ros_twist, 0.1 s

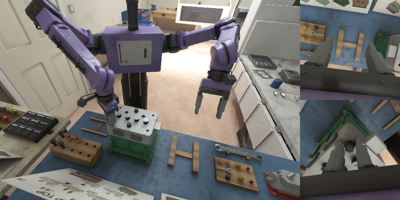R 494 -140 230, 0 0 -100, -86 -51 0, 26. L 608 234 339, 42 -19 -89, -41 -91 0, 68. Base. Camera 928 -45 701, -75 14 -65, 15 99 3

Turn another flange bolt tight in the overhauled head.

right_twist: {linear: {x: 0.000, y: 0.000, z: 0.000}, angular: {x: 0.00, y: 0.00, z: 2.02}}
right_gripper: {position: 0.026}
left_twist: {linear: {x: 0.000, y: 0.000, z: 0.000}, angular: {x: 0.00, y: 0.00, z: 0.00}}
left_gripper: {position: 0.068}
cmd_vel: {linear: {x: 0.000, y: 0.000}, angular: {z: 0.00}}
